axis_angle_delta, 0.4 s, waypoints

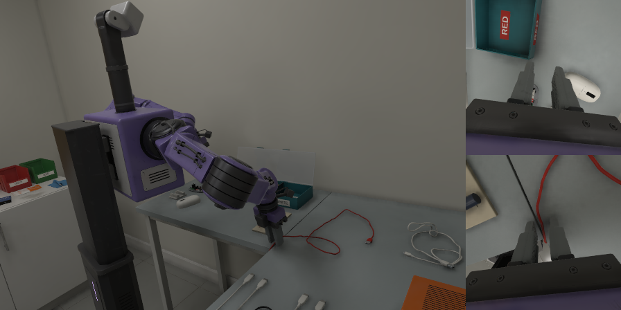R 315 -351 23, 17 0 -99, 0 -100 0, 21. L 423 153 160, 24 -20 -95, -96 -19 -20, 29. Base. Camera -336 -1012 573, 60 76 -26, 76 -64 -12

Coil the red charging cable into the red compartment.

right position: 0.0 0.0 -0.6; rotation: 0.29 -0.40 0.87 0.2
left position: 0.0 0.0 0.0
